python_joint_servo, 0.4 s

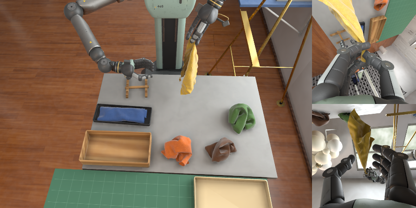R joints 87 60 -108 100 8 46 -12, 568 -92 967, 7 99 -8, -100 7 0, 39, tips 0 -29 145, 23 28 147, 0 28 147, -23 28 147. L joints 133 41 -93 96 -72 28 -31, 583 104 1195, 39 -46 -79, 88 -5 47, 0, tips 0 4 144, 23 5 143, 0 -11 150, -23 3 143. Torso joints 607. Base. Camera 1346 13 1870, -54 -6 -84, -5 100 -4
right.servo_j([1.524, 1.043, -1.889, 1.737, 0.143, 0.798, -0.206])
right.gripper.move(0.039)
right.move_thumb(0.000, -0.029, 0.145)
right.move_index(0.023, 0.028, 0.147)
right.move_middle(0.000, 0.028, 0.147)
right.move_ring(-0.023, 0.028, 0.147)
left.servo_j([2.315, 0.716, -1.621, 1.668, -1.252, 0.484, -0.539])
left.gripper.move(0.000)
left.move_thumb(0.000, 0.004, 0.144)
left.move_index(0.023, 0.005, 0.143)
left.move_middle(0.000, -0.011, 0.150)
left.move_ring(-0.023, 0.003, 0.143)
torso.move(0.607)
base.move(0.000, 0.000, 0.000)

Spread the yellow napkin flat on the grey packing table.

right.servo_j([1.517, 0.987, -1.880, 1.687, 0.140, 0.850, -0.202])
right.move_thumb(0.000, -0.030, 0.145)
left.servo_j([2.337, 0.702, -1.647, 1.664, -1.250, 0.490, -0.727])
left.move_thumb(0.000, -0.009, 0.137)
left.move_middle(0.000, 0.007, 0.142)
left.move_ring(-0.023, 0.003, 0.144)
